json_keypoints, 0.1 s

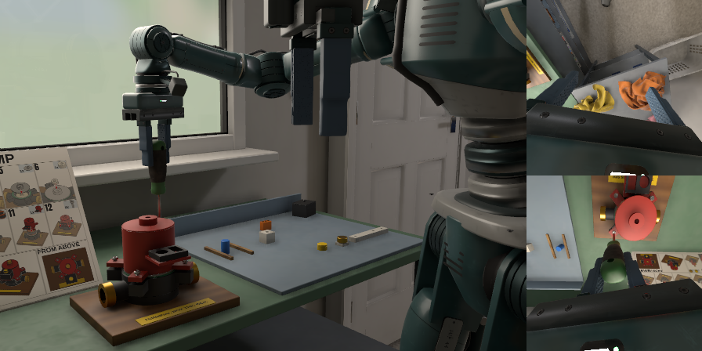R 528 -241 259, 0 0 -100, 67 74 0, 31. L 345 282 365, 0 0 -100, 0 100 0, 110. Base. Camera 451 739 393, -12 -98 -17, -99 13 0
{"right": {"points": [528.3, -240.3, 378.7, 511.2, -259.7, 258.8, 545.3, -221.8, 258.7]}, "left": {"points": [345.4, 282.2, 485.2, 345.4, 347.2, 365.2, 345.5, 217.2, 365.2]}, "base": [0.0, 0.0, 0.000]}

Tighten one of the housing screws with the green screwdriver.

{"right": {"points": [528.4, -239.0, 379.7, 524.4, -259.9, 259.8, 532.8, -218.8, 259.7]}, "left": {"points": [345.2, 282.3, 484.8, 345.2, 347.3, 364.8, 345.3, 217.3, 364.8]}, "base": [-0.3, 0.1, 0.000]}
